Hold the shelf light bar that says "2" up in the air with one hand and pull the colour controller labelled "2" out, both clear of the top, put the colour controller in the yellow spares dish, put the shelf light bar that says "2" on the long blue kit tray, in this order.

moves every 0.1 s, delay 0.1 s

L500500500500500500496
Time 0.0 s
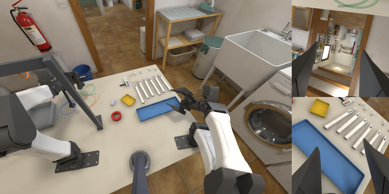C552 R531618344431544557536452580075 L392629377506546589400501506075

R497502502502498498500 L501501492497499501500
R493504506504496494497 L502504480493498503490
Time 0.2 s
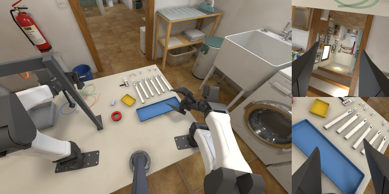C552 R531618344430544557535452580075 L392629377506546589400500506071

R490507509505494491500 L503505465489497505500
R489508510506493490500 L505506454485497507493
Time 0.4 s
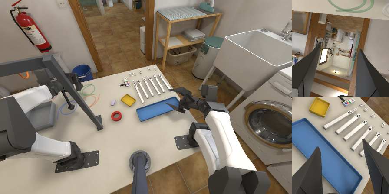C552 R529619345431545556530447579072 L393630372503551586400498504063

R488508510506493489500 L506507446482497509500
R487506510508492489496 L506507443482497509493
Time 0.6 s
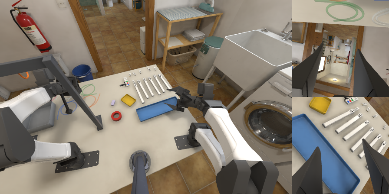C552 R527621347431548555523443579072 L394631363498560580400494502056

R487505510508491488500 L505507441482498509500
R488507510508491488500 L505505440482499510494
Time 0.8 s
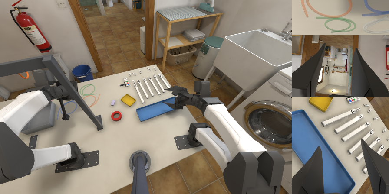C552 R524622350432551553513436576068 L395632349491571570401486502049

R488506510508491488500 L504502440483501511500
R489508509507491488497 L504498440485502511497
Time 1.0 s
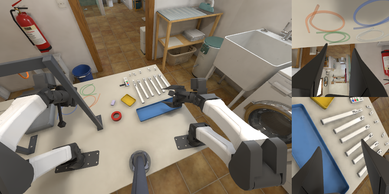C552 R522623351433552553506433574068 L396633340487577563402481503043

R489506508508491488500 L504494440486504511500
R490505509509491488500 L504491441486506512500
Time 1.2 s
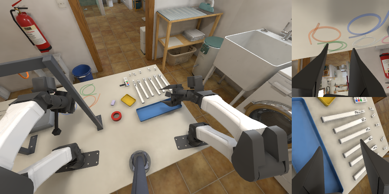C552 R519625353435556551494429570065 L397631326481582554404473508040

R489505510508492488500 L506488444488509511500
R489505510508492488497 L511484447491513509500
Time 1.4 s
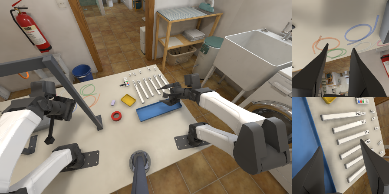C552 R518626355436558551486426566065 L397630317478585549406468514040

R489505509508492489500 L516482459496516504500
R490506509508492489500 L521483472501518500500
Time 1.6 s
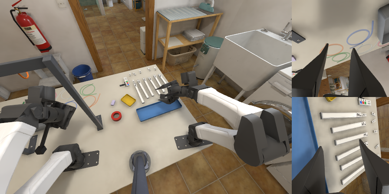C552 R515627357438560551475424560062 L401626306480586546411465527040

R490506509507492489500 L524484485504519496500
R490505509507492488497 L527485493506519494500
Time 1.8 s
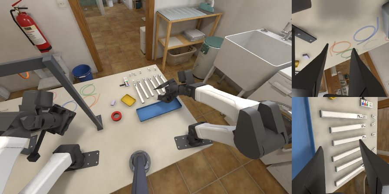C552 R513629359440563550466424555062 L406623302488585551414466538040

R489505509508492488500 L528485497506518492500
R489506508508491488500 L529485498506517490500
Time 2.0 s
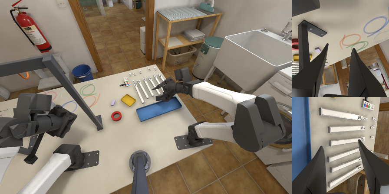C552 R511630361443565551457424549059 L412620302500583555418468547040

R490506508507492489500 L529485499506516489500
R490506510507492489497 L530484499506516488500
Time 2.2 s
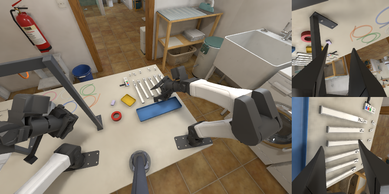C552 R509631362445566551449425542059 L417617302512581558421472554040

R490505510507492489500 L531483497505516487500
R491505510507492488500 L532482496503516486500
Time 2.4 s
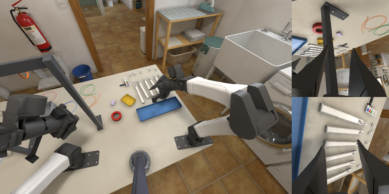C552 R507632363447568551443427538056 L422615302522578559424476560040

R491504509508492488500 L534482495502515485500
R490505508508492489497 L535483494501514485500
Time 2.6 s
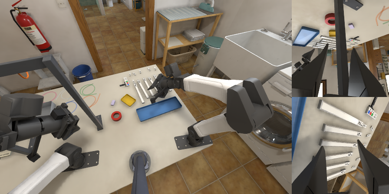C552 R506633365449569552436430531056 L428611301535574557429482568040

R490506509507492489500 L540483495499513485500
R490506510507492488500 L544482496496511484500
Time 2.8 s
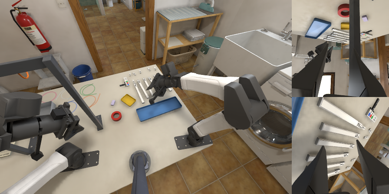C552 R504634367452570553429433523053 L435608300548570553434489574040

R490505510507492488500 L547483499492508483500
R490505509507492489497 L548487502489503484500
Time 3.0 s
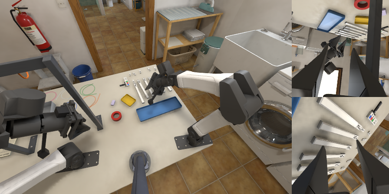C552 R501636369455571554421440514053 L447604299562564545440502580040

R490506509507492489500 L547492505487497485500
R490507509507492488500 L545495508487493487503
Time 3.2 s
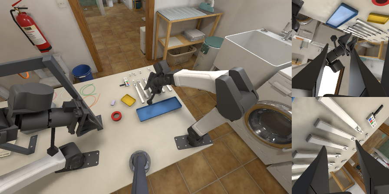C552 R499637371457572555417445507050 L456602300568561541440515578040

R489506510508492488500 L541500511486490489500
R488506511507492489497 L537503512486488491503
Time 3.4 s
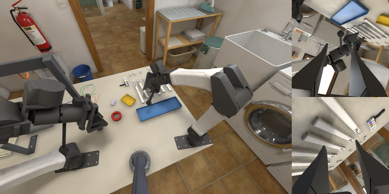C552 R498638373460572556413450502050 L462601302570559540437524574043

R488506510507492489500 L534505514486487492500
R488506510507492489500 L533506515487486492500
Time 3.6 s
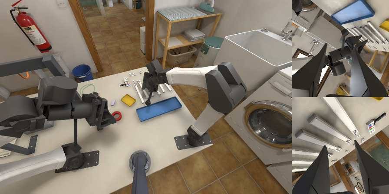C552 R495639375462573557410457495047 L470602304570559540433535566045

R489506510508492488500 L532508516488485493500
R488506511508492488496 L531510516488485493504
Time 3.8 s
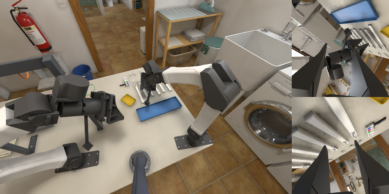C552 R493641377465572560407467486047 L477603308569559542429546553045

R487506511508492489500 L530509516488485492500
R487506512507492489500 L529509515489485492500
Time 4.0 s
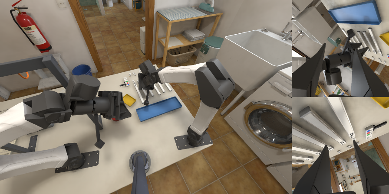C552 R491642379468572562405475479043 L483605311568559545426554541049

R487506512507492489500 L529510515489484492500
R487506512507492489497 L528512515489484491503
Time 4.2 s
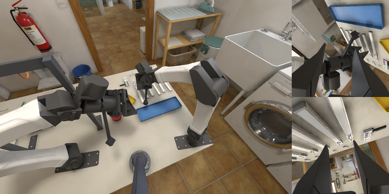C552 R489643381469571563405481475043 L488606313567558547426559532049

R488506511507493490500 L526513514490485492500
R489506510506494491500 L522513512491487493500
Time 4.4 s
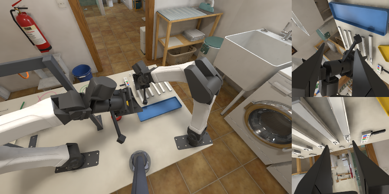C552 R486644383471571564406489469040 L493608316565558550427565519052

R492504507504495493500 L516509508494491495500
R495502504 L508505504497495497500
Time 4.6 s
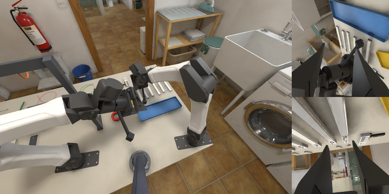C552 R485645384472570566406496465040 L497611319563558552429570510052

R498500502501499499500
hold
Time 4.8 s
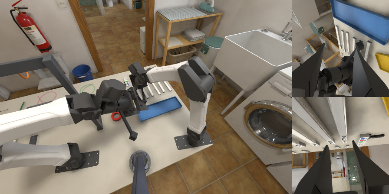C552 R484645385473570566407498464040 L498611319563557553430571507052

hold
R498508500500501501500
R497519499500503503500
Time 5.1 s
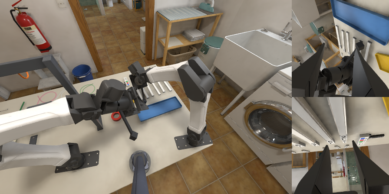C552 R484646385472569566407497464040 L498611319563557553430571507052

R498524499500504503500
R499522499499503502500
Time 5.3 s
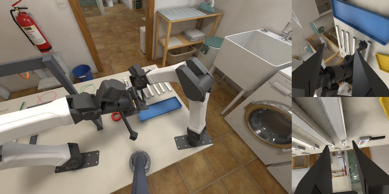C552 R483651385472569567406495467040 L498611319563557553430571507052

R499516500
R498514500500501501500
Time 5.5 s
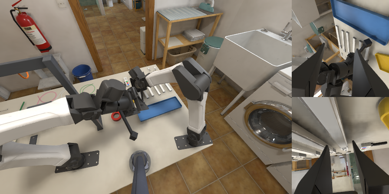C552 R483654385472569567406494468040 L498611319563557553430571507052

R500511500
R500508499
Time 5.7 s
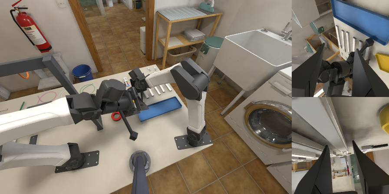C552 R482655385472568568405493468040 L498611319563557553430571507052

hold
R502507498499500499460
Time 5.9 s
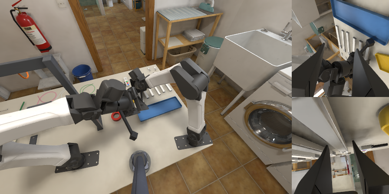C552 R482655386472568568406493468040 L498611319563557553430571507052

hold
R502508497
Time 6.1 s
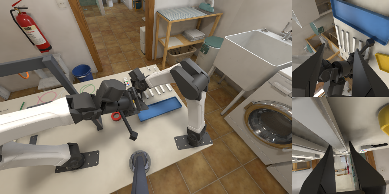C552 R482655386471567568406492468017 L498611319563557553430571507052

hold
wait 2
R502495498 L506505503498497498500
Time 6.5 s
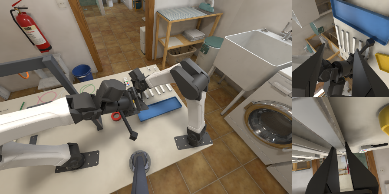C552 R482655386472567568406492468017 L498611319563557553430571507052

R504482496 L511508506496493496503
R508471489498497501500 L514510508494491495500
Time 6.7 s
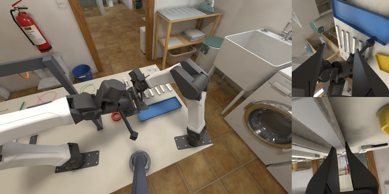C552 R483654385472568568405493468017 L500612320563557553431572504052

R514465484498494505500 L515510509494490494500
R521470475497491510500 L516510509494489493500
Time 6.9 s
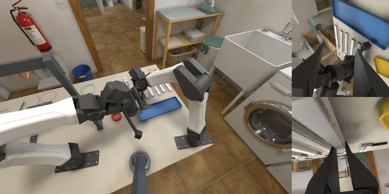C552 R485651384472570566406493467017 L502613321561557555433574498055

R529482468495489512500 L515510509494489493500
R534493461493488511500 L514510509494489492500
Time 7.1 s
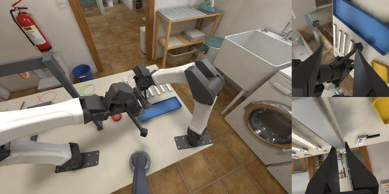C552 R488644379464569563408487462017 L505615323560556557437577490055

R534496459493487511500 L514510509494489492503
R532495460494487512500 L513511508494490493500
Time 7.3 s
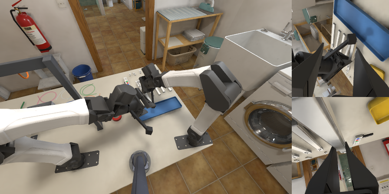C552 R495642372454569556413478456017 L508616325559555559442580483055

R530494464495488511500 L513511508494490493500
R525495471496491509500 L512511507495490493500
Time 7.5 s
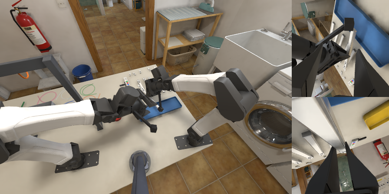C552 R504641362442567546421467448017 L511619327557555561449582474058

R518497479497493507500 L510510506496492494500
R509498489 L506507504497495496500
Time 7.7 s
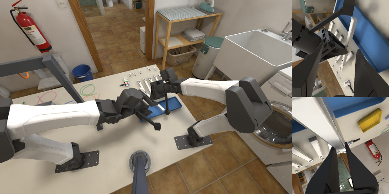C552 R507641357437566542425463446017 L513620328556554563454583469058

R503499496
hold
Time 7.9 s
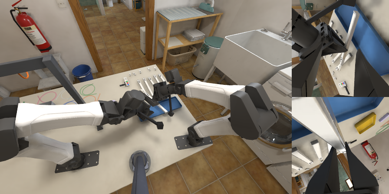C552 R510641355434565539428460444017 L514621329555554564458584466058

hold
R497487499499500505500
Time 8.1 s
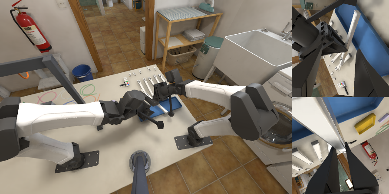C552 R510641355434565539428460444017 L514621329555554564458584465058

R494476497496500508500
R490467495494501511500
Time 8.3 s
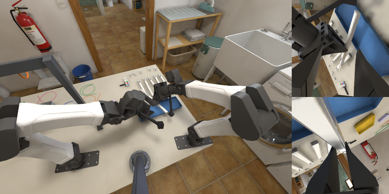C552 R510640354433564538428458445017 L514621329555554564458584465058

R488464494493501511500 L501502501500500500493
R489468492494500510500 L505505506
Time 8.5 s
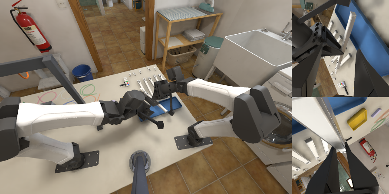C552 R508634353429561536431451447017 L514621329555554564458584465058

R490475492495499507500 L510507510500500500490
R491482492 L513510515
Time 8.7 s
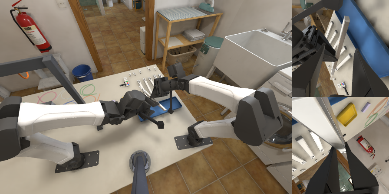C552 R506627351425557532435443450017 L515623330555554564458584465042

R492487494500500502500 L514510516501500500493
R494491496501500502500 L513510514
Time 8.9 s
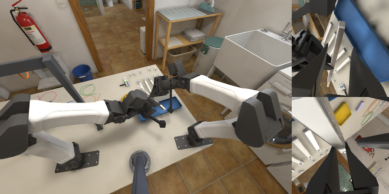C552 R504625350424557531436441451017 L518625333555554564458584465034

L511508512
L507505508
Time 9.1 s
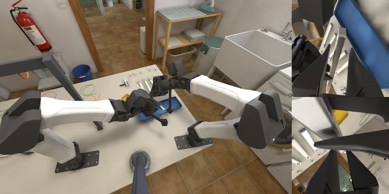C552 R503624349424557531436441451017 L520627336555554564458584465034

hold
hold
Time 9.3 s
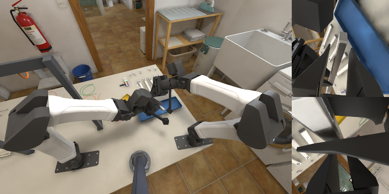C552 R503624349424557531436440451017 L521628337555554564458584465034

L501500501500500499466
hold
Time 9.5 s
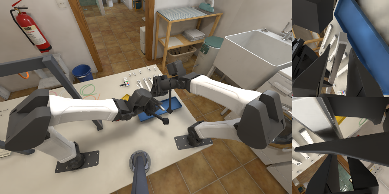C552 R503624349424557531436440451017 L521628337555554564458584465034

L501500501500500500500
hold
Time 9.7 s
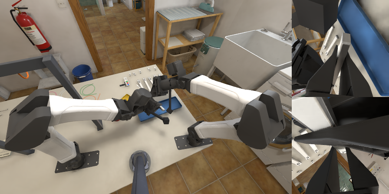C552 R503624349424557531436440451017 L521627337556553564459585466010

hold
hold
R498496501501500501519
